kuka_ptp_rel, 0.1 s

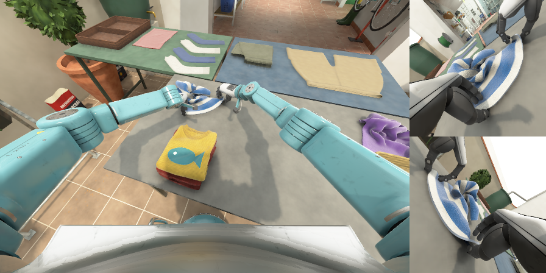R joints 71 7 -64 25 107 -22 -69, 740 -96 827, 41 11 -91, 63 69 37, 23, tips 16 29 125, 21 68 125, 4 66 126. L joints 74 19 -85 68 32 -56 64, 652 105 817, 7 0 -100, -100 1 -7, 24, tips 15 -28 125, 21 -66 126, 4 -67 126. Torso joints 289. Base. Head 0 56. Camera 146 0 1332, 56 0 -83, 0 -100 0

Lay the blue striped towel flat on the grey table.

R: PTP_REL {A1 -0.08, A2 0.10, A3 -0.14, A4 0.23, A5 -0.14, A6 0.13, A7 0.26}
R: GRIP(13.8)
R: SET_thumb({thumb_x 0.1, thumb_y 2.2, thumb_z 0.0})
R: SET_middle({middle_x 0.0, middle_y -0.9, middle_z 0.0})
L: PTP_REL {A1 0.03, A2 -0.24, A3 0.03, A4 -0.50, A5 0.12, A6 0.21, A7 -0.20}
L: GRIP(13.6)
L: SET_thumb({thumb_x 0.1, thumb_y -1.8, thumb_z 0.0})
L: SET_index({index_x 0.0, index_y 2.8, index_z 0.1})
L: SET_middle({middle_x 0.0, middle_y 1.4, middle_z 0.1})
